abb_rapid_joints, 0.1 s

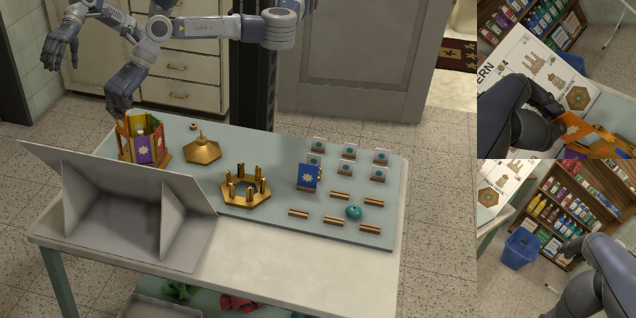R joints 96 32 -44 113 66 -79 -29, 421 -431 1003, 42 5 -90, 90 9 43, 96, tips 15 -12 123, 21 106 124, 4 106 125, -13 107 122, -28 104 102. L joints 1 97 -90 59 70 -59 42, 635 -104 1045, 7 -7 -99, -92 39 -9, 0, tips 15 -42 123, 23 -52 126, 6 -53 125, -10 -43 56, -22 -42 51. Torso joints 569. Base. Camera 1598 583 1813, -73 -27 -63, -35 94 1
T_ROB_R: MoveAbsJ [95.7,32.0,-44.4,112.8,65.8,-79.4,-28.7], vmax, fine, tool0;
T_ROB_R: g_MoveTo 96.0;
T_ROB_R: Set_thumb [15.0,-12.1,123.1];
T_ROB_R: Set_index [21.1,105.6,124.2];
T_ROB_R: Set_middle [4.0,106.3,125.3];
T_ROB_R: Set_ring [-12.5,106.7,121.6];
T_ROB_R: Set_little [-28.1,104.4,102.2];
T_ROB_L: MoveAbsJ [0.8,96.7,-89.9,58.8,70.2,-58.5,42.2], vmax, fine, tool0;
T_ROB_L: g_MoveTo 0.0;
T_ROB_L: Set_thumb [15.1,-41.7,123.4];
T_ROB_L: Set_index [23.5,-52.3,125.6];
T_ROB_L: Set_middle [6.0,-53.2,124.5];
T_ROB_L: Set_ring [-10.4,-42.8,56.2];
T_ROB_L: Set_little [-21.9,-41.6,51.3];
Set_torso [569.1];
Set_base [0.0,0.0,0.0];

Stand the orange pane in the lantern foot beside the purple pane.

T_ROB_R: MoveAbsJ [95.7,32.0,-44.4,112.8,65.9,-79.4,-28.8], vmax, fine, tool0;
T_ROB_L: MoveAbsJ [0.5,96.2,-90.3,58.8,69.6,-58.5,42.6], vmax, fine, tool0;
T_ROB_L: Set_thumb [23.3,-85.9,92.4];
T_ROB_L: Set_index [16.3,-24.2,108.6];
T_ROB_L: Set_middle [4.3,-31.1,110.3];
T_ROB_L: Set_ring [-10.7,-42.4,55.6];
T_ROB_L: Set_little [-21.2,-40.7,52.0];
Set_base [-0.2,0.2,0.0];
